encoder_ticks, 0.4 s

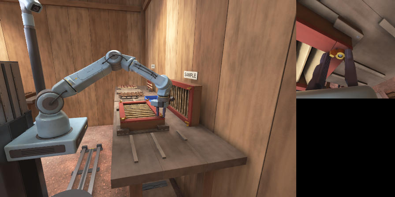R joints -23 56 -46 81 23 72 84, 664 -14 94, 0 0 -100, 71 -70 0, 30. Torso joints 499. Base. Camera 403 -790 391, 21 95 -23, 98 -21 0
1784,2683,1528,2965,2305,2870,3004,30,499,0,0,2048

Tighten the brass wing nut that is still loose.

1780,2654,1516,2954,2266,2911,3004,31,499,0,0,2048
